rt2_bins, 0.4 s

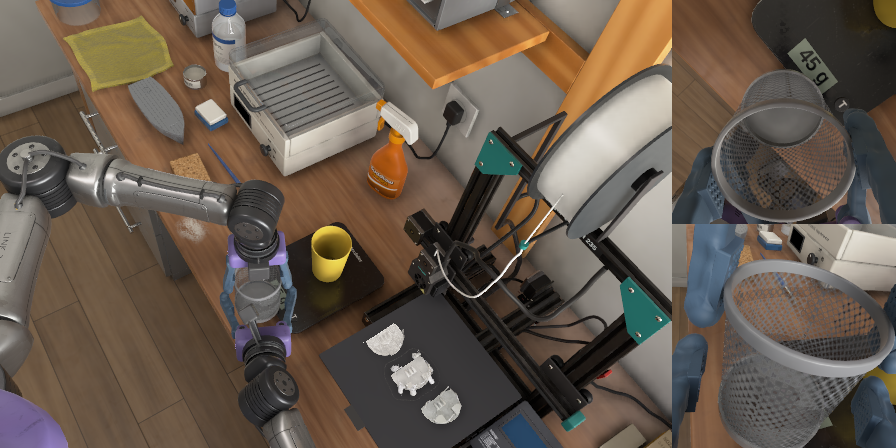R 458 311 90, 39 85 -35, 91 -42 0, 100. L 462 322 134, 0 0 -100, 91 -42 0, 83. Camera 226 -116 1090, 36 41 -84, 83 -54 10

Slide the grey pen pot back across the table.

0 111 91 147 128 128 128 0 148 183 129 128 128 128 64
